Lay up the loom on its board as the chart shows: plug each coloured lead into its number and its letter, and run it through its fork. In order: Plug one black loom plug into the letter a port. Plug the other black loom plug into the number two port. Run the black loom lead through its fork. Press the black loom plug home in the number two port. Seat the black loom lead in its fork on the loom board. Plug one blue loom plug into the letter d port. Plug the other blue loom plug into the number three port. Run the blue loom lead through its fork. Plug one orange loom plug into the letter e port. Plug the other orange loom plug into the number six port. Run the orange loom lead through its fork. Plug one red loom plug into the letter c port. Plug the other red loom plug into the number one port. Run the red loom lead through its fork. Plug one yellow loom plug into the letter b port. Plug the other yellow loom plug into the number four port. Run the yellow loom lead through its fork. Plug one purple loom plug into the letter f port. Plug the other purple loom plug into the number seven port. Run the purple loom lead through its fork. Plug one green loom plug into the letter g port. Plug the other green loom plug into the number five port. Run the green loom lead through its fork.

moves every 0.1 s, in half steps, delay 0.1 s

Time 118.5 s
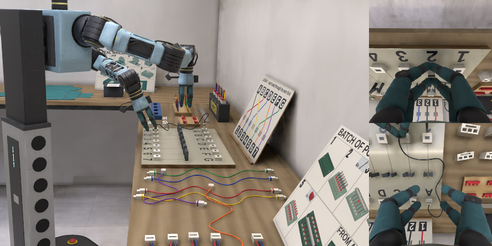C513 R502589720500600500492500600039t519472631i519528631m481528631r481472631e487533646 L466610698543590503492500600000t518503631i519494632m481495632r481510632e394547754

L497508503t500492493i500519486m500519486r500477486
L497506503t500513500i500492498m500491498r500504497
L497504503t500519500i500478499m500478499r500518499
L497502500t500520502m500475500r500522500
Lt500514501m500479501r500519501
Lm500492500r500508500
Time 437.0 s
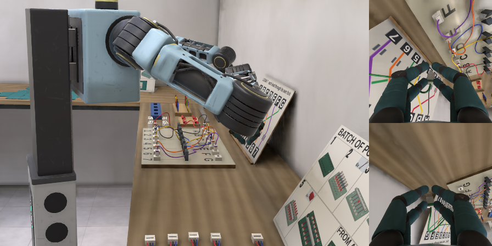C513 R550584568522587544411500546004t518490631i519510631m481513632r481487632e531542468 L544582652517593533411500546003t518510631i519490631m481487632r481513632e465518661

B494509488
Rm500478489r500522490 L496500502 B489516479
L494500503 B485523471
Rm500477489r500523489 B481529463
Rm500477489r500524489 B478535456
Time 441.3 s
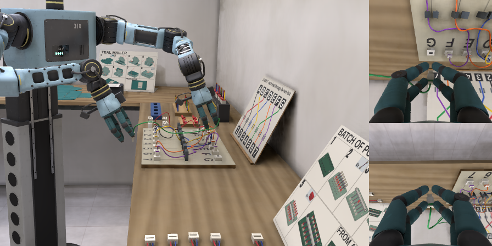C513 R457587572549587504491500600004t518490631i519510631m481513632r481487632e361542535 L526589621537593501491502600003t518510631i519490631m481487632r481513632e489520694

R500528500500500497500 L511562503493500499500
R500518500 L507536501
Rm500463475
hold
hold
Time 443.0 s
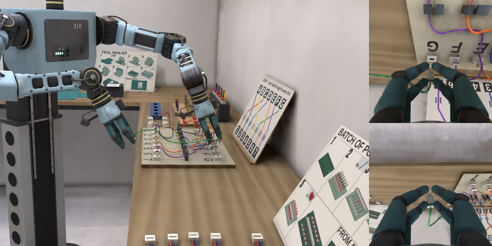C513 R457591572550586504491500600004t518490631i519510631m481513632r481487632e361544536 L528599621538593498491506599003t518510631i519490631m481487632r481513632e488526693

L497552503
L497544503
L497532503e497508494
L497522500e498504493
L497516500e498502496
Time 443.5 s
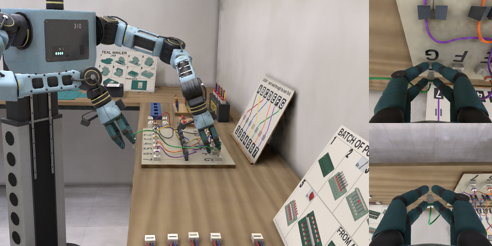C513 R457591572550586504491500600004t518490631i519510631m481513632r481487632e361544536 L528609621537593498491506599003t518510631i519490631m481487632r481513632e487530691

L499514501
L499514501
L499516501
L499518501
hold
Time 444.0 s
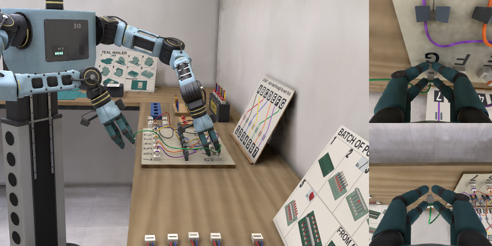C513 R457591572551586504491500600004t518490631i519510631m481513632r481487632e361544536 L528611621538592498491506599003t518510631i519490631m481488632r481513632e487531690

hold
hold
L500516503
L500520503
L500522503
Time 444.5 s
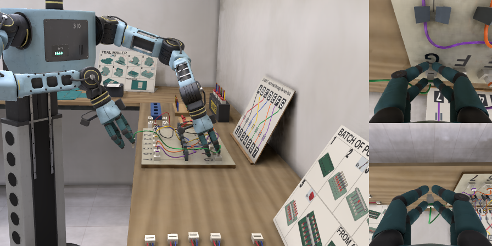C513 R457591572551586504491500600004t518490631i519510631m481513632r481487632e361544536 L528612621539592498491506599003t518510631i519490631m481488632r481513632e487531690

L501520501
hold
hold
hold
L501506501
L501498501
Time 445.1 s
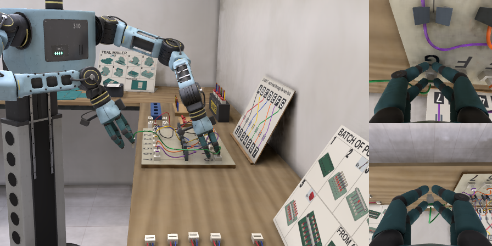C513 R457591572551586504491500600004t518490631i519510631m481513632r481487632e361544536 L528613621539592498491506599003t518510631i519490631m481488632r481513632e487532689

L501496501
Lr500462475
L499498501499500501500
hold
hold
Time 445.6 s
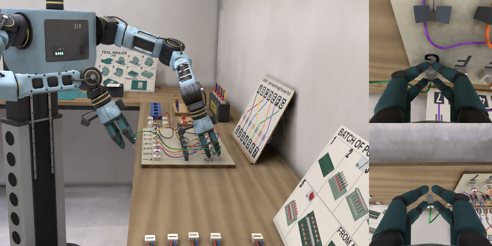C513 R457591572550586504491500600004t518490631i519510631m481513632r481487632e361544536 L528613621537593498491506599003t518510631i519490631m481488632r481513632e487532690

L499504501t500506500i500494500m500532478r500467478
L499508501t500518500i500482500m500520484r500479484
Lm500517486r500482486
Lm500514488r500485488
Lm500512491r500488491
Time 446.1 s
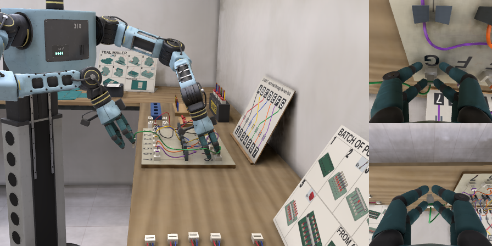C513 R457591572550586504491500600004t518490631i519510631m481513632r481487632e361544536 L528613621537593498491506599034t518526632i519475631m481487628r481513628e487532690

Lm500509493r500490493
L497500500m500507496r500493495
Lm500505498r500495497
Lm500502499r500497498
Lm500500501r500499500
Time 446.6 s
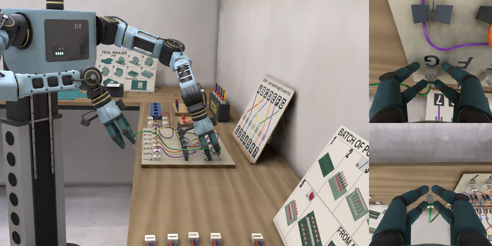C513 R457591572550586504491500600004t518490631i519510631m481513632r481487632e361544536 L528614621537593497491506599039t518528631i519472631m481486626r481514626e487532690

Lm500497502r500502501
Lm500495502r500504502
Lm500494502r500506503
Lm500491503r500510503
Lm500491503r500510503
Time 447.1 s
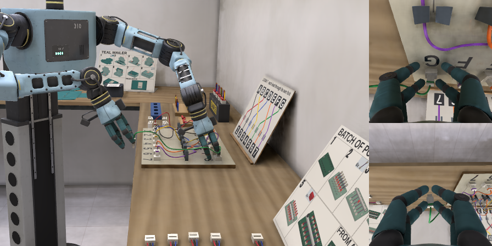C513 R457591572550586504491500600004t518490631i519510631m481513632r481487632e361544536 L528614621537593497491506599039t518528631i519472631m481480629r481519629e487532690

hold
hold
hold
L487486502
L473468502m500499500
L456448500
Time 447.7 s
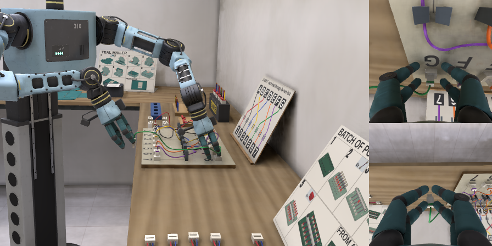C513 R457591572550586504491500600004t518490631i519510631m481513632r481487632e361544536 L527613621537593497491506599039t518528631i519472631m481473631r481527631e487532690

R496500499 L441436499499496504500
R491500495 L419432489496486513500e507470513
R484500490 L402432481492472523500
R478502488 L386434474492462531500
R477502486 L381434472494458536500
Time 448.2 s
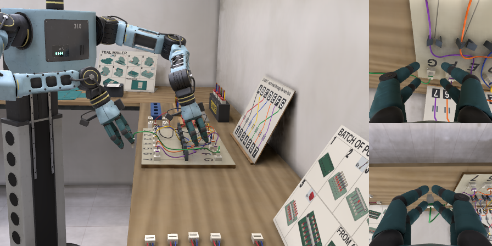C513 R456591571550586504491500600004t518490631i519510631m481513632r481487632e359544535 L513600619532595497484509598039t518528631i519472631m481472631r481528631e488526694

R476502485 L376434470495454537500
R477500486 L379436470495454537500
R477502486 L392446474498460534500
R481502491 L412456479499468527500
R489502495 L445474489502480518500
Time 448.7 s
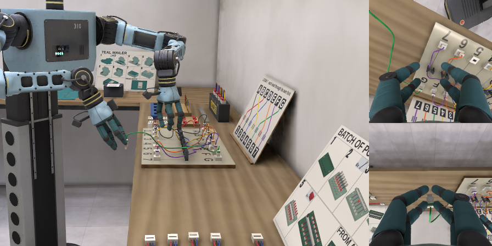C513 R451591568551586504491500600004t518490631i519510631m481513632r481487632e354542534 L487586613508600499451505587039t518528631i519472631m481472631r481528631e488525690

Le500496489
L492498500
hold
hold
R499500501
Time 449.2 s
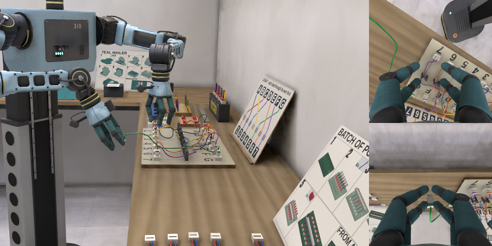C513 R450591567550586504491500600004t518490631i519510631m481513632r481487632e352541534 L480582611500600500444500583039t518528631i519472631m481472631r481528631e488525687

hold
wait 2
L507506479497512503500
L516510452497526509500
L530518410495548514500
L540522383493562516500
